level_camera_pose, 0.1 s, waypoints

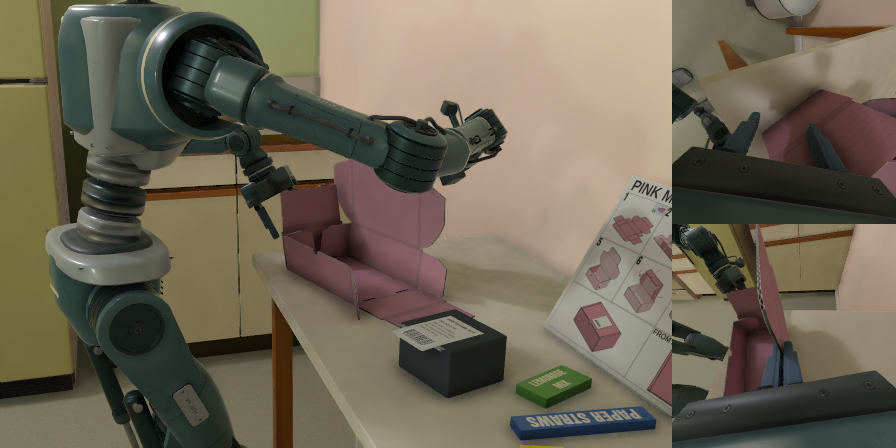R 159 323 1423, -45 57 69, 82 -2 57, 2. L -95 465 1583, 48 86 -16, 87 -49 -8, 65. Base. Camera 1320, 0 28 96, 100 -1 0
R540581606455557569582498557002 L476616646548586484587451492065 B500500500

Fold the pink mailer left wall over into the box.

R539582606455557569583498556000 L475615640548587491588453507074
